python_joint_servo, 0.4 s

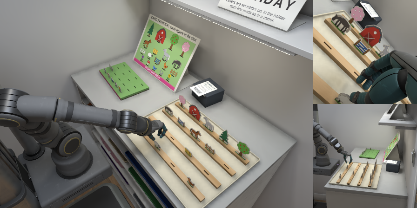R joints -16 -25 -53 136 12 26 -48, 362 -164 75, 9 0 -100, 100 -2 9, 16, tips 13 25 105, 18 53 106, 3 53 105. Torso joints 455. Base. Camera 37 -617 769, 43 59 -68, 80 -59 -1
arm.servo_j([-0.282, -0.442, -0.919, 2.376, 0.210, 0.451, -0.841])
arm.gripper.move(0.016)
arm.move_thumb(0.013, 0.025, 0.105)
arm.move_index(0.018, 0.053, 0.106)
arm.move_middle(0.003, 0.053, 0.105)
torso.move(0.455)
base.move(0.000, 0.000, 0.000)

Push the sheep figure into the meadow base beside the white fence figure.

arm.servo_j([-0.306, -0.452, -0.982, 2.374, 0.210, 0.458, -0.893])
arm.gripper.move(0.015)
